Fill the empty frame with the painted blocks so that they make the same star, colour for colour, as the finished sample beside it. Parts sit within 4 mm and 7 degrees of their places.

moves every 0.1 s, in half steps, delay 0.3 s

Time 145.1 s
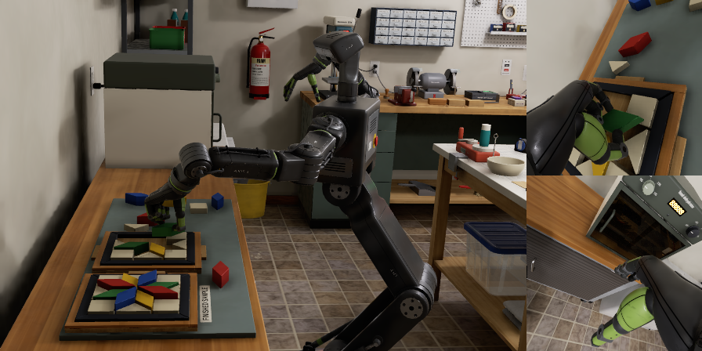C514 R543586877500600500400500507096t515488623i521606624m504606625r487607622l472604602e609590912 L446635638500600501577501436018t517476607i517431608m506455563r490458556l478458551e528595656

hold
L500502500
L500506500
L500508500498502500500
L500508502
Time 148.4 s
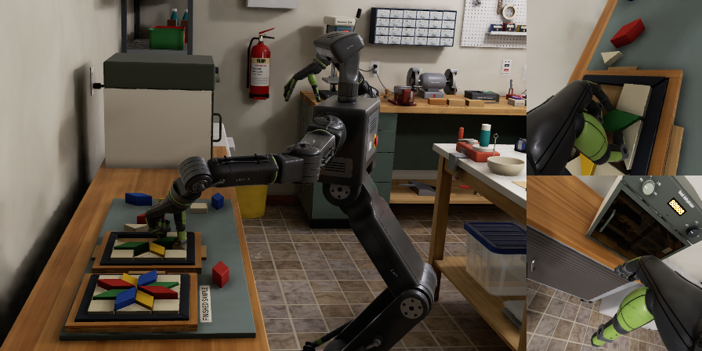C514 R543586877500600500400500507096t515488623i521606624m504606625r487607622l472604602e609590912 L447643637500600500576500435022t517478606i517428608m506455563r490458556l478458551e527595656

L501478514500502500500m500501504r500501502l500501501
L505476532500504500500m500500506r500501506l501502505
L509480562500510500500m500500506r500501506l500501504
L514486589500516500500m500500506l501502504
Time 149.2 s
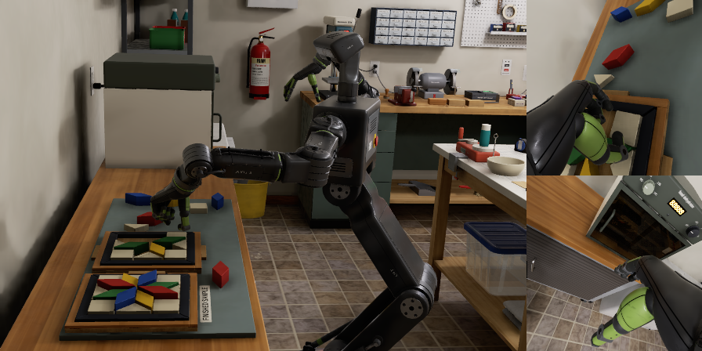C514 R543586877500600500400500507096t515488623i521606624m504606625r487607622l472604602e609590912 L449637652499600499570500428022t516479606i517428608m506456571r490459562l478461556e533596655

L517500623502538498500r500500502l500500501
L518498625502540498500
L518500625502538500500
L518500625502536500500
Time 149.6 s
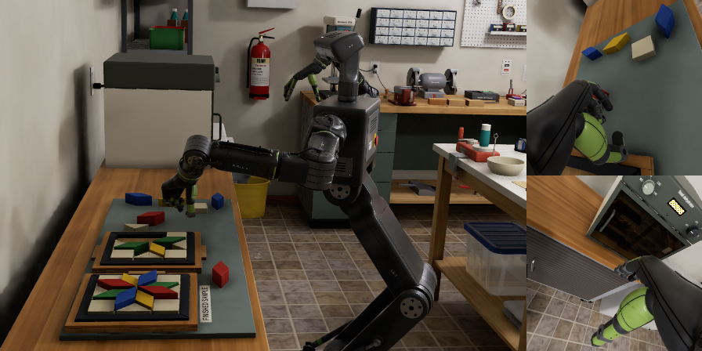C514 R543586877500600500400500507096t515488623i521606624m504606625r487607622l472604602e609589912 L453637678499600499548500413022t516479606i517428608m506456574r490460565l479461559e536598654

L518506615502530500500
L516512605502522500500
L511520575500514500500
L507524543500508500500
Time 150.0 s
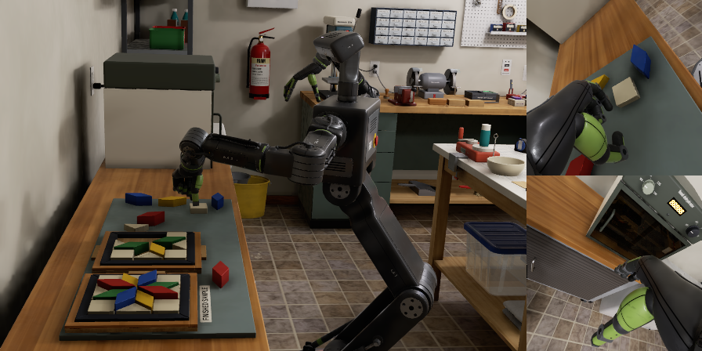C514 R543586877500600500400500507096t515488623i521606624m504606625r487607622l472604602e609589912 L457637705500600500523500403022t516479606i517428608m506456574r490459566l479461560e530596655

L504520518502504500500
L501508504
hold
hold
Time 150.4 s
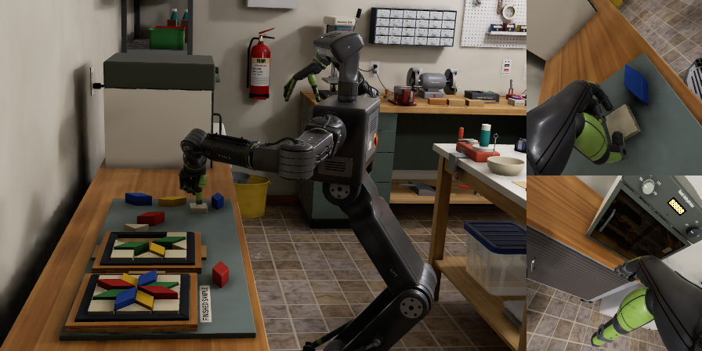C514 R543586877500600500400500507096t515488623i521606624m504606625r487607622l472604602e609589912 L459641718500600499513499401022t516479606i517428608m506456574r490459566l479461560e523594657

hold
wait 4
L500502498t499507502i498493501
L500506498
L498510500
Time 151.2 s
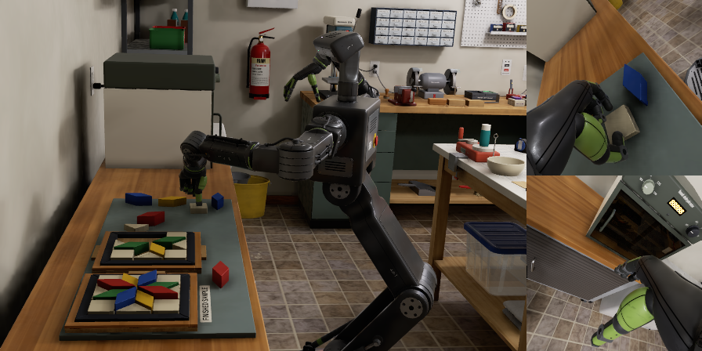C514 R543586877500600500400500507096t515488623i521606624m504606625r487607622l472604602e609589912 L459642719500600500513500401022t516479606i517428608m506456574r490459566l479461560e523594657

L498510502500502500500
L500510502
L500508500
L500508500
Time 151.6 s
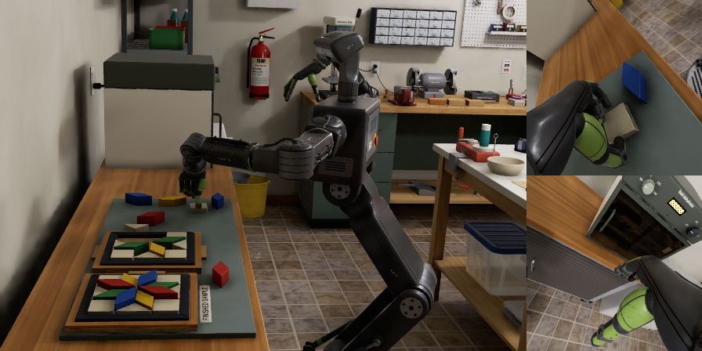C514 R543586877500600500400500507096t515488623i521606624m504606625r487607622l472604602e609590912 L459644718500600500513500401032t515485608i516421609m506456574r490459566l479461560e523594657

L500508500
hold
hold
hold
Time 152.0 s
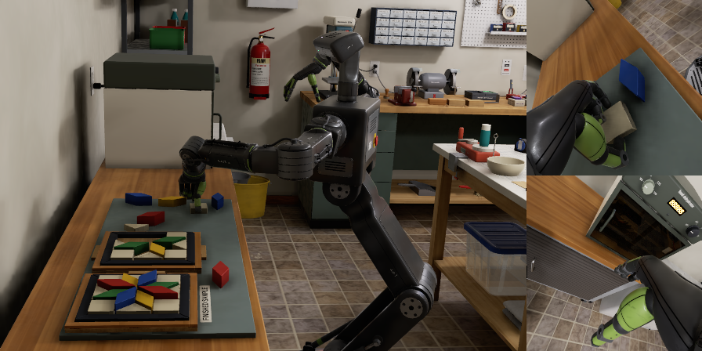C514 R543586877500600500400500507096t515488623i521606624m504606625r487607622l472604602e609590912 L459646718500600500512500401032t515486608i516421609m506456574r490459566l479461560e523594657

Lt501495498i501505499
hold
Lt500498499i500499500
Lt500499501i500501500m500500499r500500499
Lt500497501i501505499m500500497r500500497l501499498
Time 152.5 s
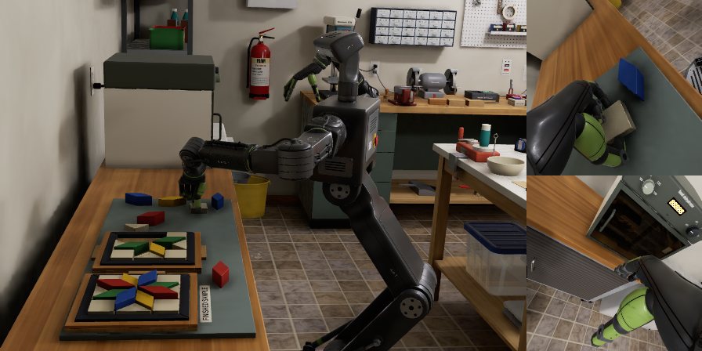C514 R543586877500600500400500507096t515488623i521606624m504606625r487607622l472604602e609590912 L459647718500600500512500401030t516484607i516423608m506456574r490459566l479461560e523594658

Lt500495500i501507498
Lm500500497r500500497l501500497
Lt501493498i501506498m500500497r500500497l500500497
Lm500500497r500500497
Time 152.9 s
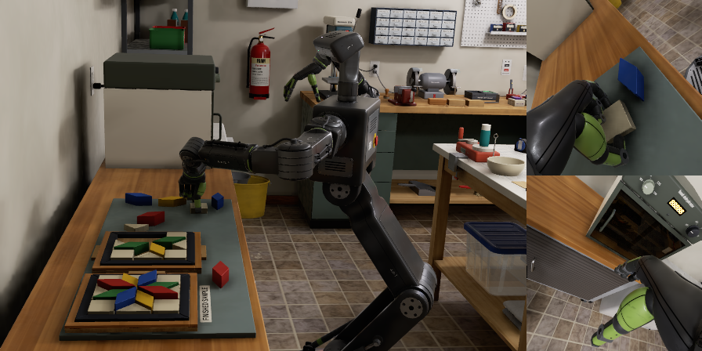C514 R543586877500600500400500507096t515488623i521606624m504606625r487607622l472604602e609589912 L459647718500600500512500401029t516483608i516423608m506456572r490459564l479461558e523594658

L500494502m500500497r500500497l500500498
L500484500t500494498m500500497r500500497l500499498
L500472498
L490464484500492500500m500500497r500499498l500499498
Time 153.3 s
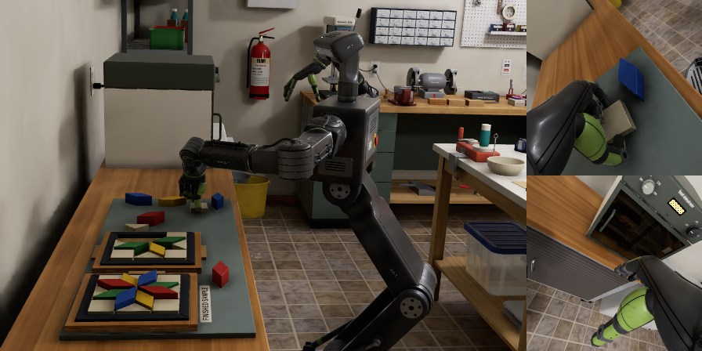C514 R543586877500600500400500507096t515488623i521606624m504606625r487607622l472604602e609589912 L459647718500600500512500401028t516483608i517423608m506456568r490460561l479461555e523594658

L477458460500478500500
L466464435500466500500e522508496
L459478419500456500500m500499498r499499499l500499499e524512495
L455490411498448500500e523510493
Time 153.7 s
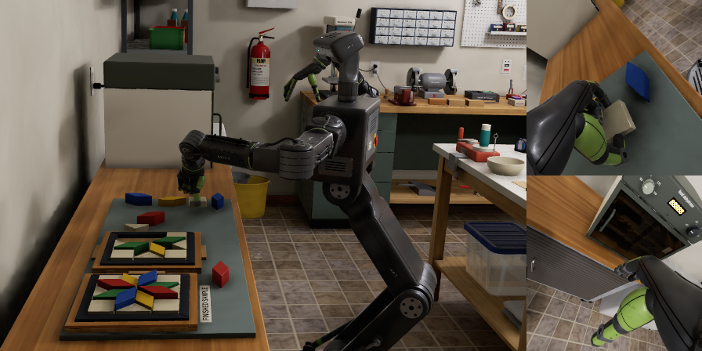C514 R543586877500600499400500507096t515488623i521606624m504606625r487607622l472604602e609589912 L457641716500600500516500401028t516482607i517423608m506456565r490459558l479459553e523594657

L456494413498444500500e521504494
L456498417498444500500r500499499l500500499e518504496
L457498419500442500500e514506497
L457498419500440500500
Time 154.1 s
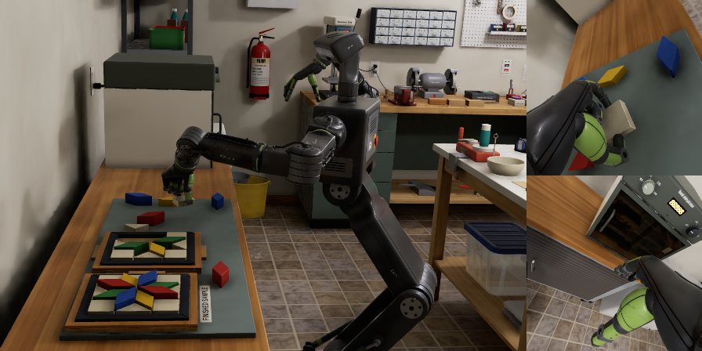C514 R543586877500600500400500507096t515488623i521606624m504606625r487607622l472604602e609590912 L448636698500600500549500413028t516482607i517423608m506455563r490458557l478458552e528595656

L459498421498440500500
L459498421498442502500
L457498419498442502500
L454498418498444500500
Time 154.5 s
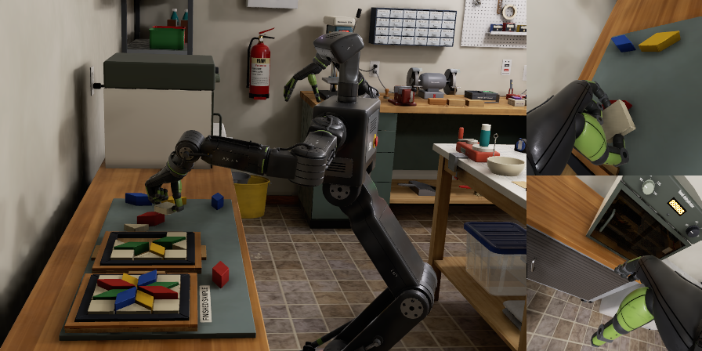C514 R543586877500600500400500507096t515488623i521606624m504606625r487607622l472604602e609590912 L439636680501600501581500442028t516482607i517423608m506455563r490457556l478459551e530596655

L454498416498446500500
L454500418498452500500
L458502423498462500500
L467504437498474500500
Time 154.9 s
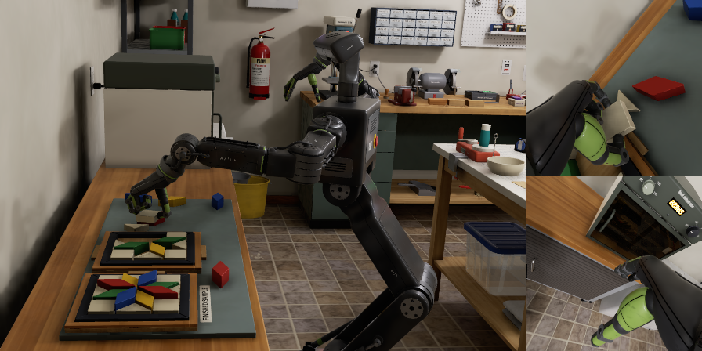C514 R543586877500600500400500507096t515488623i521606624m504606625r487607622l472604602e609590912 L430636662500600501598500481028t516482607i517423608m506455563r490457556l478459551e528595656

L477508458498484500500
L487508478
hold
hold
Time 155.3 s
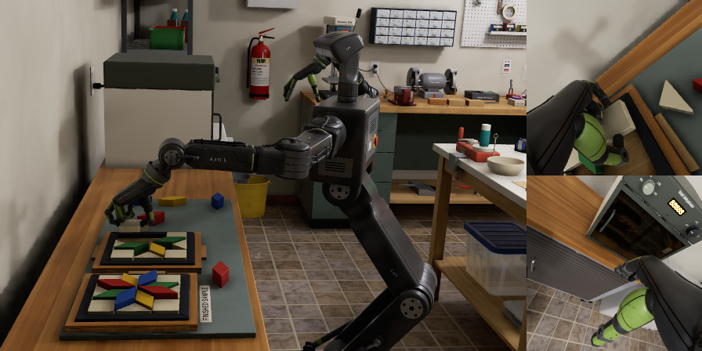C514 R543586877500600500400500507096t515488623i521606624m504606625r487607622l472604602e609590912 L422638646500600501600500507028t516482607i517423608m506455563r490457556l478459551e521593658

L500496502498500502500
hold
hold
L501502504502500498500
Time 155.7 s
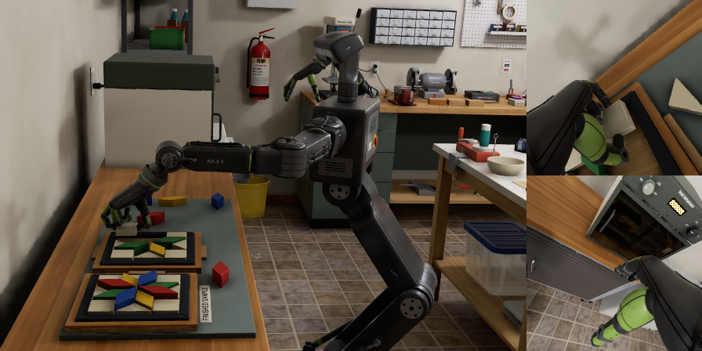C514 R543586877500600500400500507096t515488623i521606624m504606625r487607622l472604602e609590912 L421639644500600500600500508028t516482607i517423608m506455563r490457556l478459551e519593659

L501506504501500496500
L500508502
L500508502
L500508502502500500500
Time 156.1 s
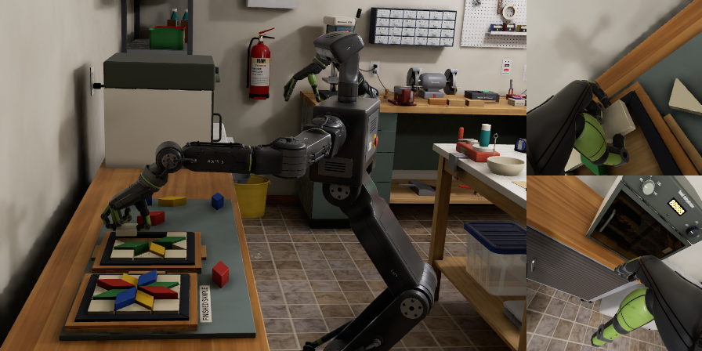C514 R543586877500600500400500507096t515488623i521606624m504606625r487607622l472604602e609590912 L421639645500600501600499508028t516482607i517423608m506455563r490457556l478459551e519593659

L502508502
L502508502
L500508502
L499504504
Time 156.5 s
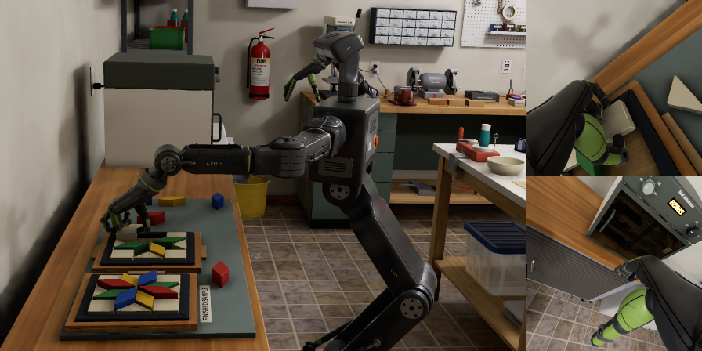C514 R543586877500600500400500507096t515488623i521606624m504606625r487607622l472604602e609590912 L421642644501600502600498508028t516482607i517423608m506455563r490457556l478459551e518593659

L499500504
L499500504
L500500502
L500500502
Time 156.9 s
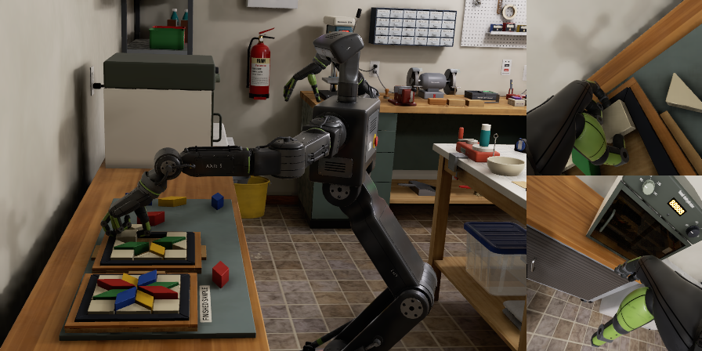C514 R543586877500600500400500507096t515488623i521606624m504606625r487607622l472604602e609590912 L421643645502600502600498508028t516482607i517423608m506455563r490457556l478459551e518593659

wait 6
L502500502t500497499i500503499
Lt500501500i500501500
Lt500502500i500498501
Lt500502501i500498502
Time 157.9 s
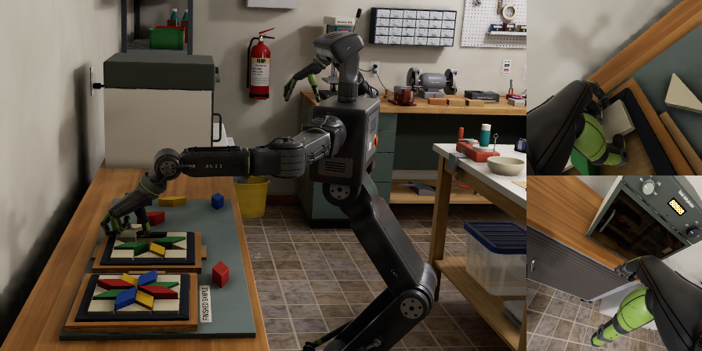C514 R543586877500600500400500507096t515488623i521606624m504606625r487607622l472604602e609590912 L420644645501600502600499508028t516482607i517423608m506455563r490457556l478459551e518593659

hold
hold
L498496502t499501500
L498490502i499498502
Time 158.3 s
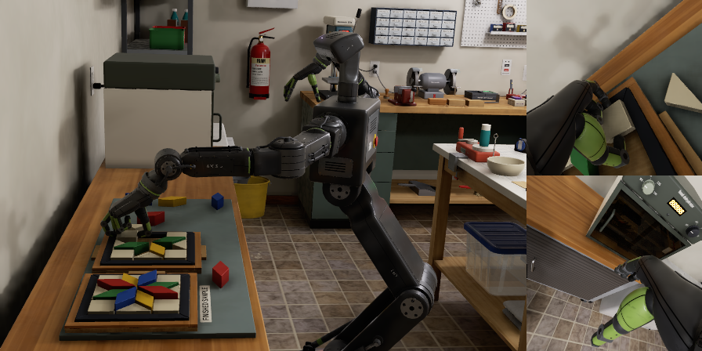C514 R543586877500600500400500507096t515488623i521606624m504606625r487607622l472604602e609590912 L421644645501600502600499508031t516484607i516422608m506455563r490457556l478459551e518593659

L500480508500502500500
L504474518500504500500i500500499m500501504r500502502l500501501
L507474535498510500500m500502507r500502506l501502505
L512478559498520500500i500501499m500502507r500500505l500501504
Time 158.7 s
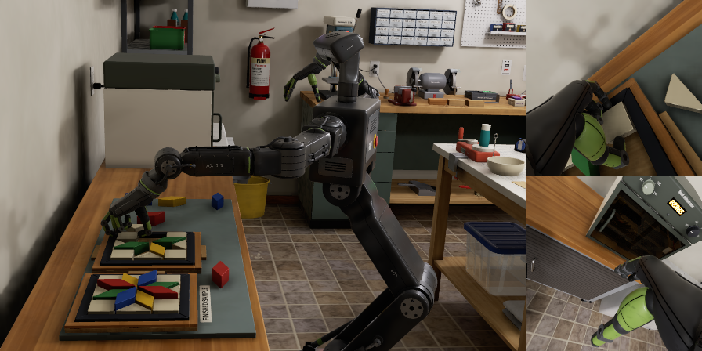C514 R543586877500600500400500507096t515488623i521606624m504606625r487607622l472604602e609590912 L421643645501600502600498508033t515485608i516420609m506455563r490457556l478459551e518593659

L518484576500530500500m500500506r500500503l501501503
L520492588500540500500m500499505r500500502l500500502
L519498592500546502500r500500502
L519498594500548502500r500500502l500500502
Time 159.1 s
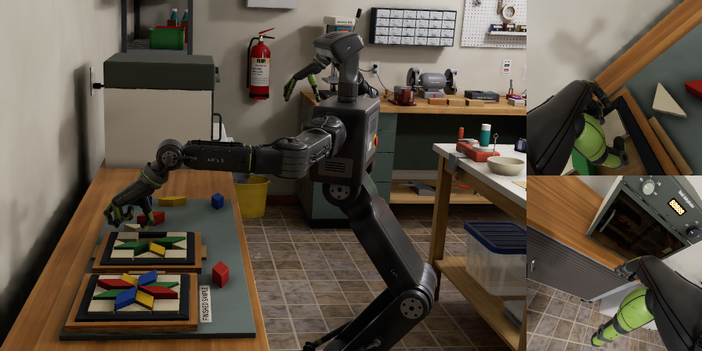C514 R543586877500600500400500507096t515488623i521606624m504606625r487607622l472604602e609590912 L422638652501600501600499500032t515486608i516421609m506457569r490459561l478460555e520593658

L518498588500542500500r500500502
L517502580500534500500r500500502l501500502
L513506565502522500500
L509508543502512500500r500501501
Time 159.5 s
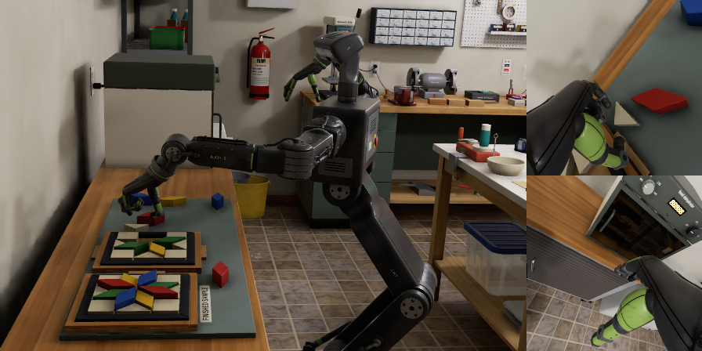C514 R543586877500600500400500507096t515488623i521606624m504606625r487607622l472604602e609590912 L426638671500600500595500468032t515486608i516421609m506456574r490459563l478460557e523593657

L505506524r500501501l500500501
L502502510
hold
hold
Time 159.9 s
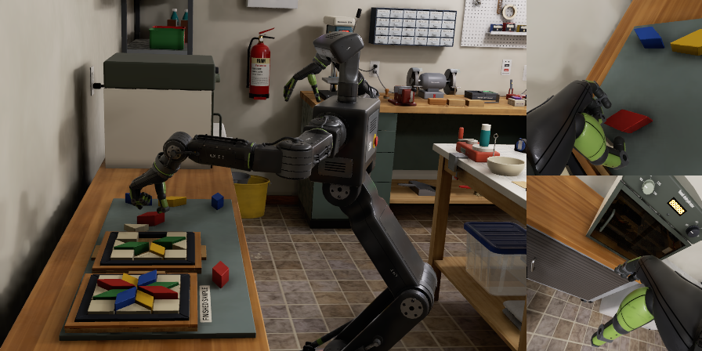C514 R543586877500600500400500507096t515488623i521606624m504606625r487607622l472604602e609590912 L429639685500600500588500452032t515486608i516421609m506456574r490459565l479461559e522593658

L500502502t501495499i501505499
L500506502
L502508502
L502508500t501496499i500503500
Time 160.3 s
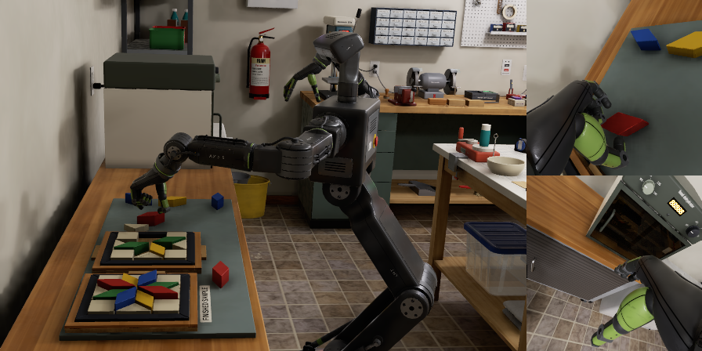C514 R543586877500600500400500507096t515488623i521606624m504606625r487607622l472604602e609590912 L429639686500600500587500451032t515485608i516421609m506456574r490460566l478461559e522593658

L500508500t500498499i500502499
L500508502t500498500i500501500
L500508502t500501500i500502500
L500508502t501500500i500500501
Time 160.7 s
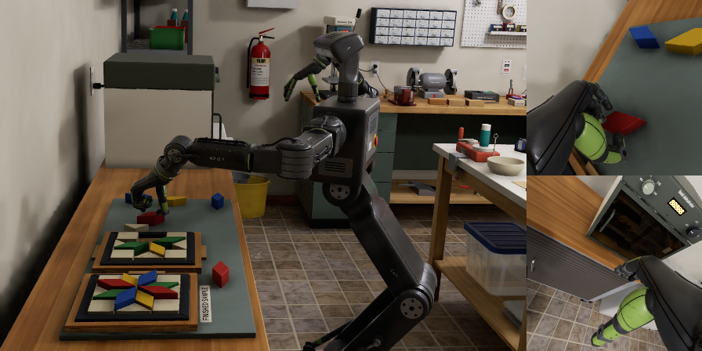C514 R543586877500600500400500507096t515488623i521606624m504606625r487607622l472604602e609590912 L429642686500600500587500451023t516480606i517427608m506456574r490460566l478461559e522593658

Lt500499500i500502500
Lt500499500i500499500
L502498500
Li500499500
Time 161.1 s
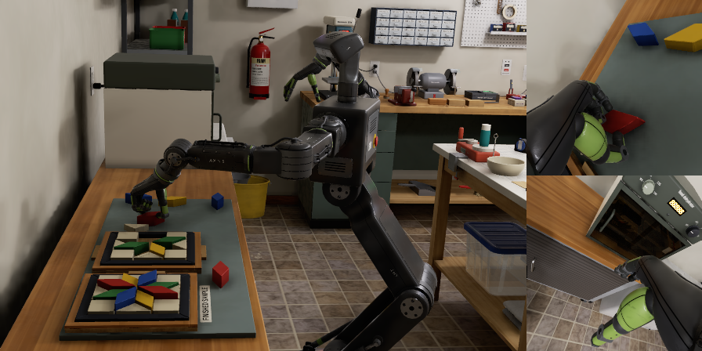C514 R543586877500600500400500507096t515488623i521606624m504606625r487607622l472604602e609590912 L429644686500600500587500451022t517479606i517428608m506456574r490460566l478461559e522593658

Lt501495500i501505500
L500498502
Lt500497500i500502500
Lt500499499i500501499
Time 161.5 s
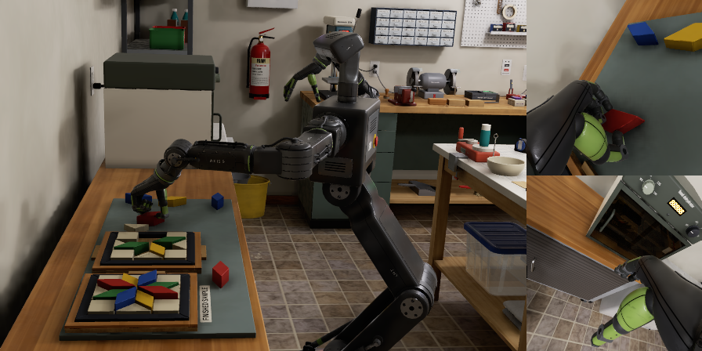C514 R543586877500600500400500507096t515488623i521606624m504606625r487607622l472604602e609590912 L429644686500600500587500451021t517478606i517428608m506456574r490460566l478461559e522593658

Lt500497499i500504498m500500497r500500498l501500498
Lt500495498i501506497r500500497
Lm500500497r500500497l501500497
Lt500494498i501506498m500500497r500500497
Lm500500497r500500497l501500498
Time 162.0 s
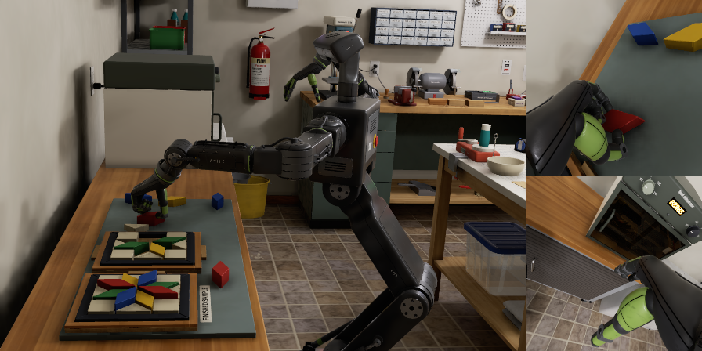C514 R543586877500600500400500507096t515488623i521606624m504606625r487607622l472604602e609590912 L429644686500600500587500451018t517476606i517430607m506456572r490460565l479461558e522593658

L500494502m500500497r500500497l500500498
L500490500m500500497r500500497l500500498
L500478500
L503466493500494500500m500500497r500499497l500499498
L509456476500476500500
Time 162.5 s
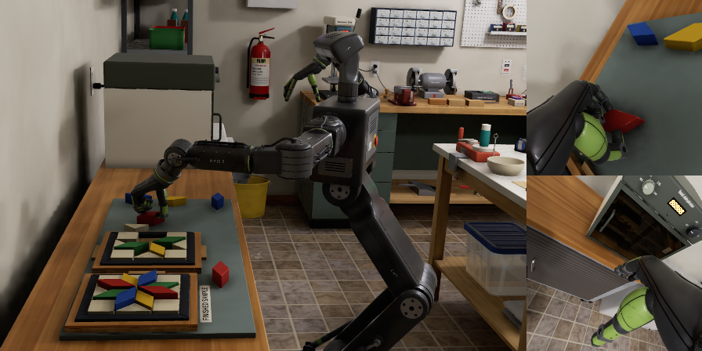C514 R543586877500600500400500507096t515488623i521606624m504606625r487607622l472604602e609590912 L429643686500600500587500451018t517476606i517430607m506456568r490460561l479460555e522593658

L516454458500456500500
L521464443500440502500m500499498r500499499l500499498
L522478436498432500500
L521490434500426500500
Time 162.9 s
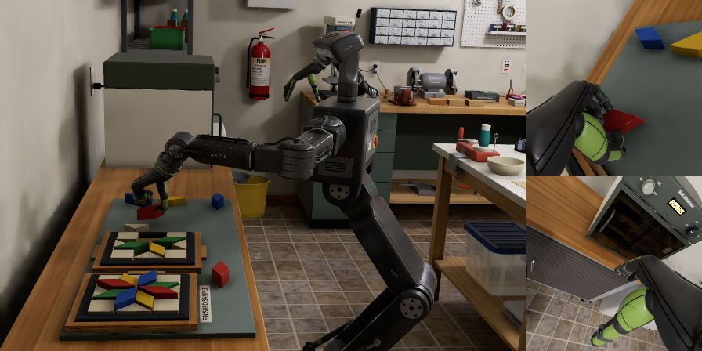C514 R543586877500600500400500507096t515488623i521606624m504606625r487607622l472604602e609590912 L430637684500600500591500458018t517476606i517430607m506456564r490459557l479460553e524593657

L522494436500424500500r499499499
L520496439500422500500e511502496
L518498441500422500500e500504498
L518498441498422500500e492500500
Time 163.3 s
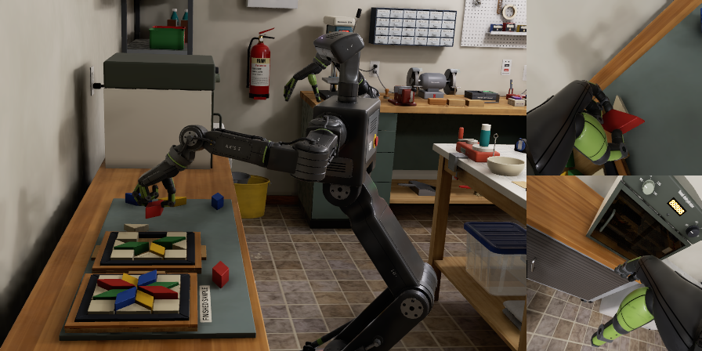C514 R543586877500600500400500507096t515488623i521606624m504606625r487607622l472604602e609590912 L434632671500600500600500506018t517476606i517430607m506455563r490458556l478459551e532593655

L518498441498422500500e484496501
L520498441500422500500e478498502
L520500439500424500500e472498504
L522500436500424498500e469498508
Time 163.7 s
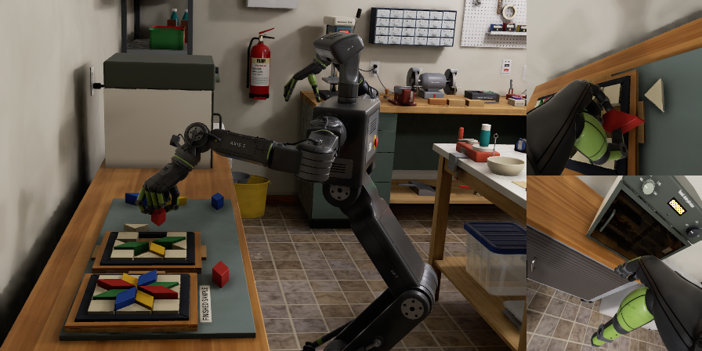C514 R543586877500600500400500507096t515488623i521606624m504606625r487607622l472604602e608590912 L438632659500600500585500553018t517476606i517430607m506455563r490458556l478459551e533593655

L523500432500426498500e467498509
L521500434500436500500e473500508
L520502439498448500500
L517506452498466498500
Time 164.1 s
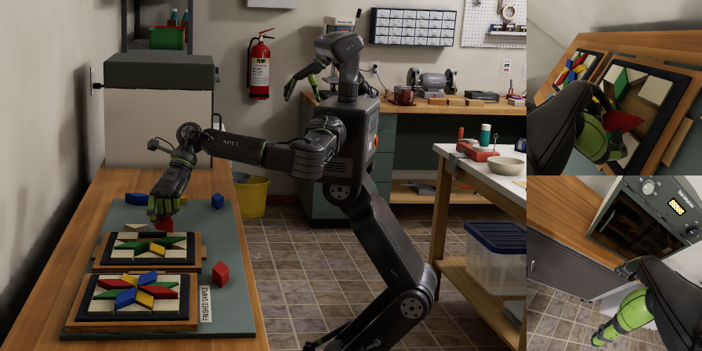C514 R543586877500600500400500507096t515488623i521606624m504606625r487607622l472604602e609590912 L444632643500600500535500594018t517476606i517430607m506455563r490458556l478459551e528593656

L512508469500482498500
L507504484
hold
L500498502498500500500
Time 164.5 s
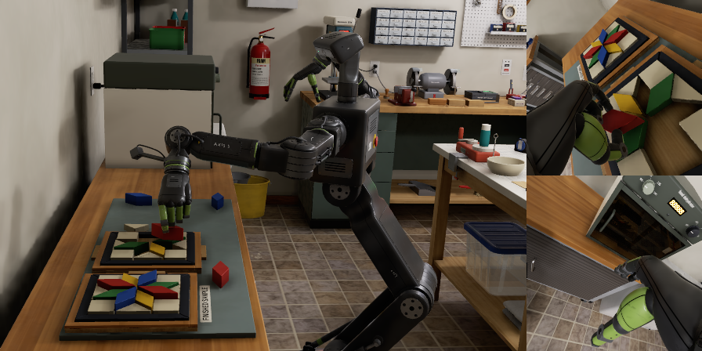C514 R543586877500600500400500507096t515488623i521606624m504606625r487607622l472604602e609590912 L448633630500600500497500600018t517476606i517430607m506455563r490458556l478459551e524593657

hold
hold
L500502502500500498500
L499508504500498498500
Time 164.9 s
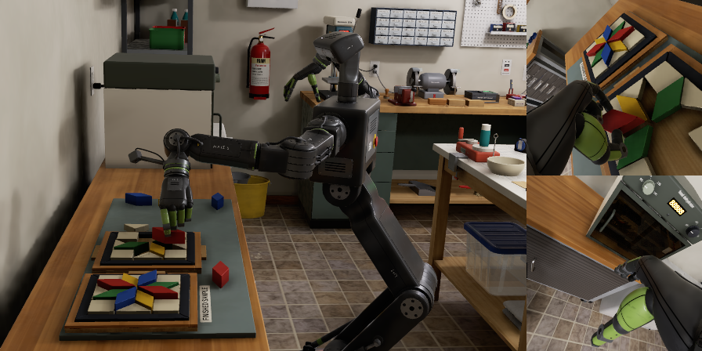C514 R543586877500600500400500507096t515488623i521606624m504606625r487607622l472604602e609590912 L449634628500600500494500600018t517476606i517430607m506455563r490458556l478459551e523593657

L499510504500498498500
L498510502
L500512502
L500514502
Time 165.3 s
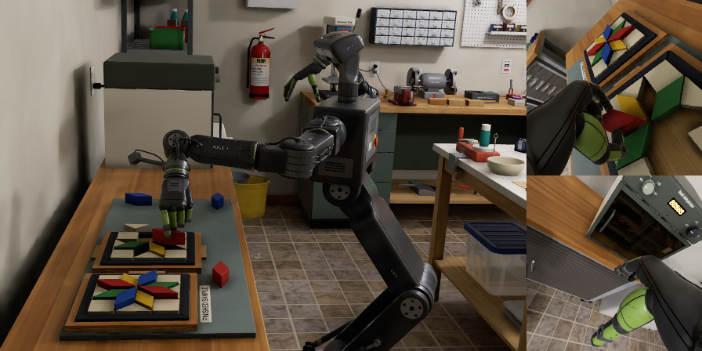C514 R543586877500600500400500507096t515488623i521606624m504606625r487607622l472604602e609590912 L449635628501600500493500600018t517476606i517430607m506455563r490458556l478459551e523593657

L500514502
L500514502
L500512502
L500506502
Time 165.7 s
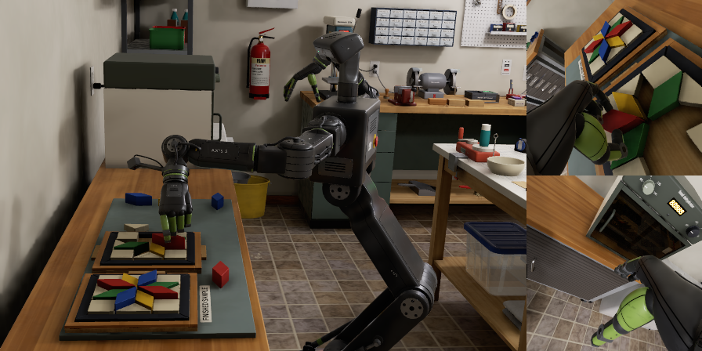C514 R543586877500600500400500507096t515488623i521606624m504606625r487607622l472604602e609590912 L448638628502600500493501600018t517476606i517430607m506455563r490458556l478459551e523593657

hold
L500498502
hold
hold
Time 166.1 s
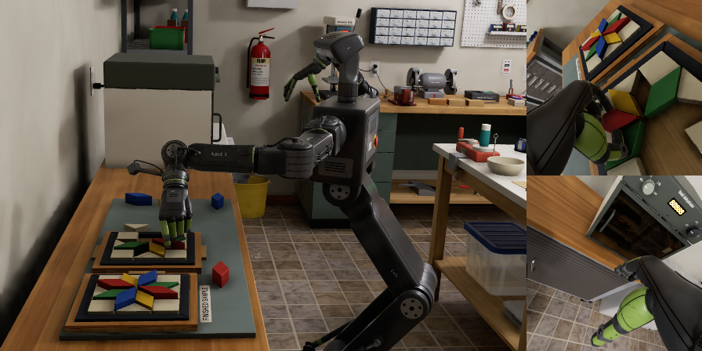C514 R543586877500600500400500507096t515488623i521606624m504606625r487607622l472604602e609590912 L448641628502600500493501600018t517476606i517430607m506455563r490458556l478459551e523593657

Lt500497499i500503499
Lt500501500i500501500
Lt500502500i500498500
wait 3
L500494502t500501500
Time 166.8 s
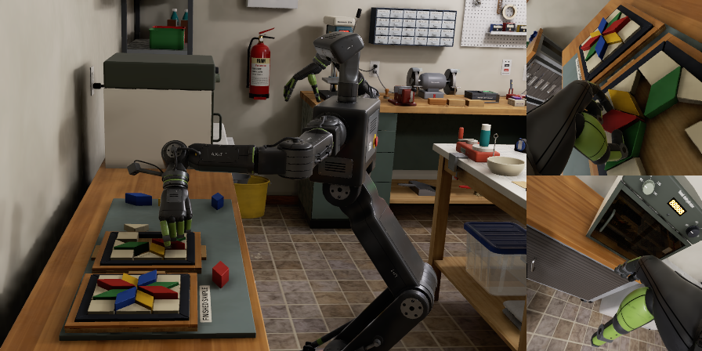C514 R543586877500600500400500507096t515488623i521606624m504606625r487607622l472604602e609590912 L448641628502600500493500600020t517477606i517429608m506455563r490458556l478459551e523593657

L500486502
L496478509m500501503r500501502l500501501
L490476519m500501506r500501503l500501503
L477480539m500500507r500501507l501502506
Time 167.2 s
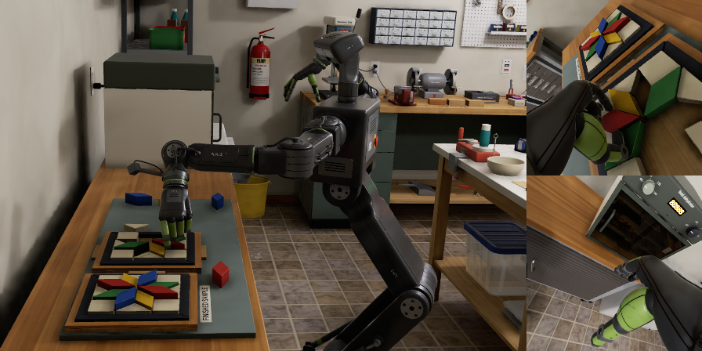C514 R543586877500600500400500507096t515488623i521606624m504606625r487607622l472604602e609590912 L448641628502600500493500600021t517478606i517428607m506455563r490458556l478459551e523593657

L464486561500502500500m500500506r500501506l500500504
L449492580m500500505r500500504l500500502
L442496594500502502500m500500504r500500502l500500502
L436498603500504502500r500500502
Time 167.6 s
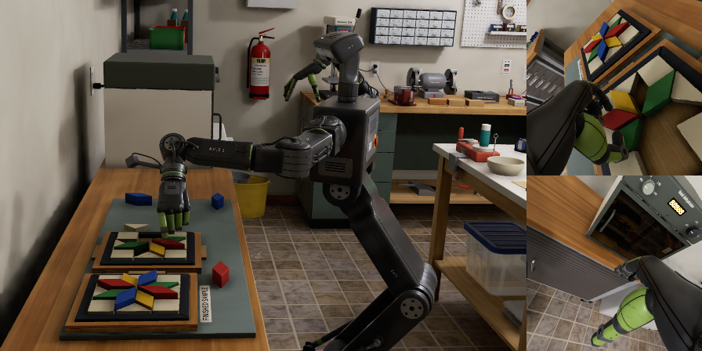C514 R543586877500600500400500507096t515488623i521606624m504606625r487607622l472604602e609590912 L446637632501600500493500600021t517478606i517428607m506456568r490459560l478460554e520593658

Re500500502 L436500603m500500501r500500502e429494543
L442508596500502502500r500500502l501500502
L453516579500502502500
L469526556
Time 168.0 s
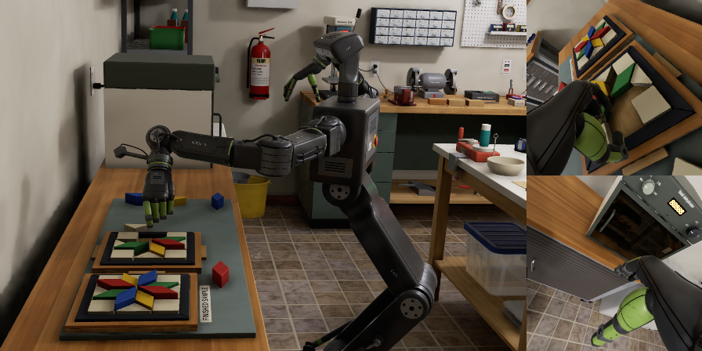C514 R543586877500600500400500507096t515488623i521606624m504606625r487607622l472604602e609590912 L434636651501600500495500600021t517478606i517428607m506456574r490460564l478460557e508593664

L484526530
L494520511
hold
hold
